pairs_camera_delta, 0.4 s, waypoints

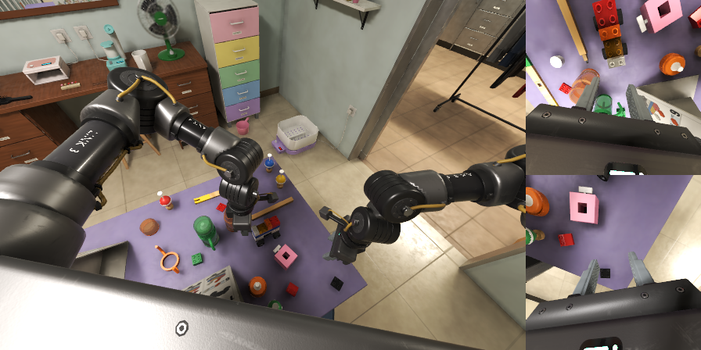R 200 216 607, -17 53 83, 43 -72 54, 50. L -55 156 646, 0 61 80, 0 80 -61, 46. Base. Camera 751, 0 -60 -80

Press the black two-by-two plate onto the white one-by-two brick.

R: position x=+37 y=+103 z=+20 rotation rx=-5.8 ry=+15.5 rz=+4.8 | L: position x=+0 y=+0 z=+0 | base forward=+0 left=+0 turn_left=+0.0
